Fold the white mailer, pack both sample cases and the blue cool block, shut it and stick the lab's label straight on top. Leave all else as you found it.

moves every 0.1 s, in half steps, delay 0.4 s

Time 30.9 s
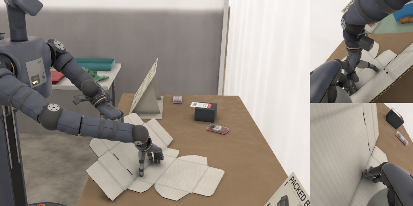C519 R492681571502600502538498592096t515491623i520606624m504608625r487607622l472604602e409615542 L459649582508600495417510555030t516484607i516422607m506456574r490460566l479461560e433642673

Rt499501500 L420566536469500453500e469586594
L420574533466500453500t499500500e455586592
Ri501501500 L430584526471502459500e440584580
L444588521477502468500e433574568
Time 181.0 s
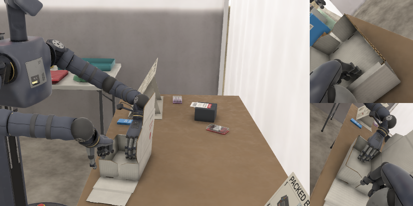C519 R449652530504599513529486595031t517519623i515586628m507544575r490540566l478539559e366600502 L474681609501600502527497596096t515510624i521397625m504396625r488395621l473401605e442631696

R500504497t500507501i500497501
R499524481500496500500t500512502i500489502
R496550464500492500500t500515500i500489502e512512506
R493578449503490500500t500512495i500487498e521524512
R491598443504488499500t500510490i500490492e531538519
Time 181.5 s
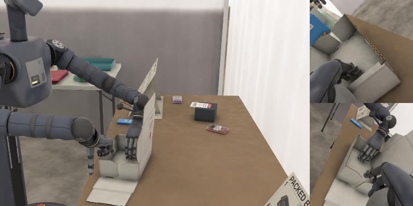C519 R449652530504599513529486595072t515488623i515606624m507544575r490540566l478539560e366600502 L474681609501600502527497596096t515510624i521397625m504396625r488395621l473401605e442631696

R493592456506492498500t501511484i500489487e531542522
R496570478508496497500t500507489i501490484e524534520 Lm499501500
R499546491506500498500t500506492i500496493
R500534497i501497495
